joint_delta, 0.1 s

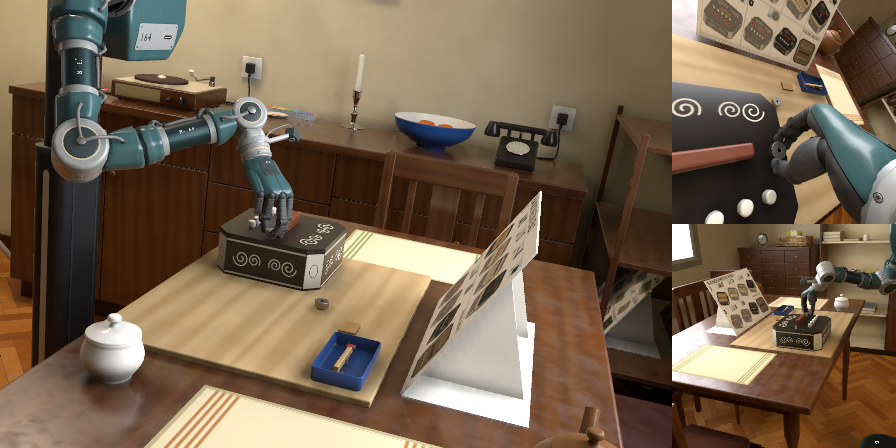R joints 21 25 -47 112 -4 -98 74, 484 -92 876, 1 0 -100, 88 -48 1, 19, tips 14 26 124, 25 61 127, 7 60 126, -10 43 56, -22 41 51. Torso joints 788. Base. Camera 1115 -1373 1321, -35 89 -28, 91 40 13

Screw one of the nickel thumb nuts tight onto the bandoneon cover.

R502489499493490480510503t501498500i499501500m500502500r500500500l500500500 B500500500
